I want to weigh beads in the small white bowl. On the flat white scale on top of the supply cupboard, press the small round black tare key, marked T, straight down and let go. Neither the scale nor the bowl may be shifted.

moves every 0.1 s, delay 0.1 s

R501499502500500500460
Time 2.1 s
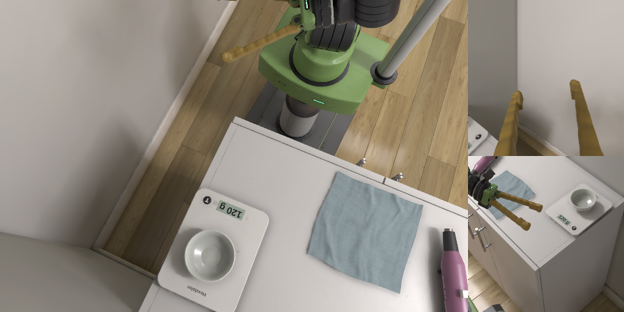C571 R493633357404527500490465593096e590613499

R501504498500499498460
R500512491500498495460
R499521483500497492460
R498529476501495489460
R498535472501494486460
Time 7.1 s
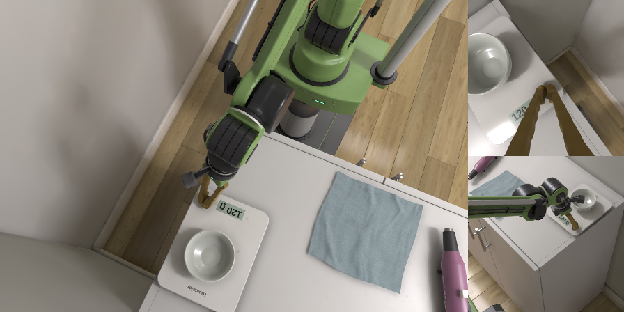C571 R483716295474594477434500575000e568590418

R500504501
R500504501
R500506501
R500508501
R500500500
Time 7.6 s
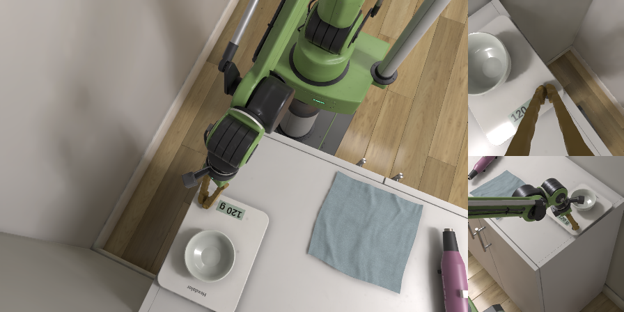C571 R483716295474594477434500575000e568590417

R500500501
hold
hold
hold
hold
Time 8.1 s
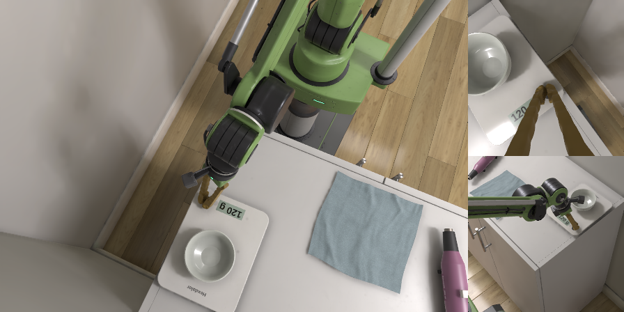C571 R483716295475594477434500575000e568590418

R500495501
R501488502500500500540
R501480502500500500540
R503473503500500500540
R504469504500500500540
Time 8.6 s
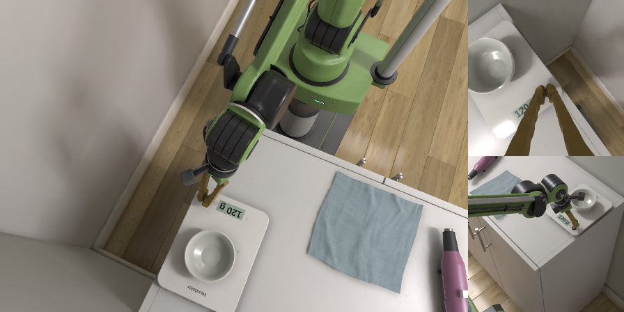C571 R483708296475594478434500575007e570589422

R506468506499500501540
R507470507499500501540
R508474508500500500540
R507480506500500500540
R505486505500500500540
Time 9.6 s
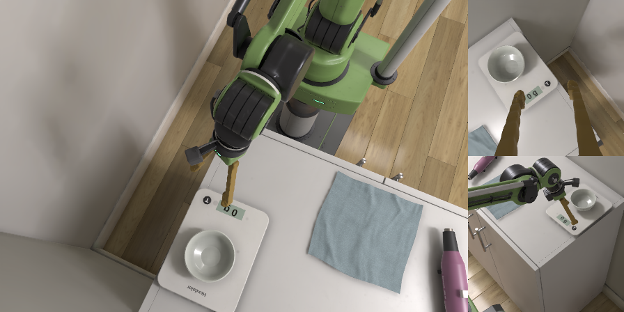C571 R487691299475594478434500575096e577589433

hold
hold
hold
hold
hold
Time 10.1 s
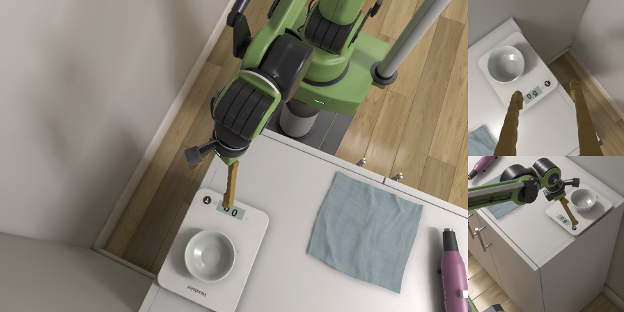C571 R487692299475594478434500575096e577589433

hold
hold
hold
hold
hold
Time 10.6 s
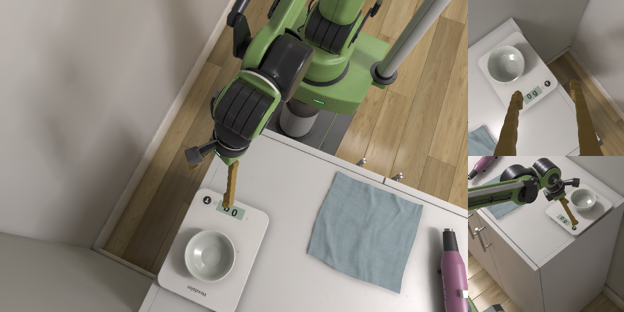C571 R487692299475594478434500575096e577589433

hold
hold
hold
hold
hold
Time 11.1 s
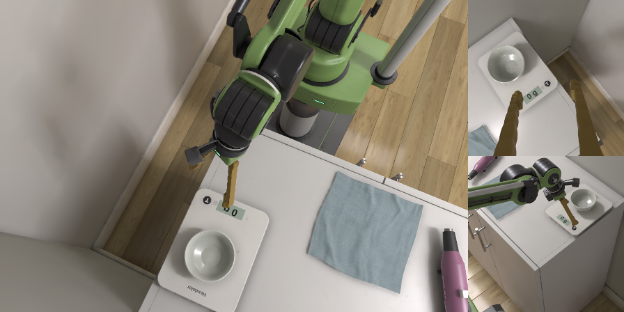C571 R487692299475594478434500575096e577589433

done
